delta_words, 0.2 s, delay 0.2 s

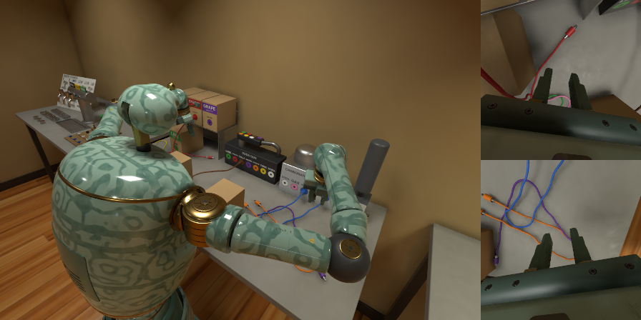R 288 530 636, 7 97 24, 96 0 -28, 30. L -247 550 1196, 22 97 11, 44 0 -90, 29. Base. Camera 732, 2 51 86, 100 -4 0

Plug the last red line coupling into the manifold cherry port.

R right 0 L right 19 down 20 near 13 tipaway 3 cw 8 tipright 7 B500500500
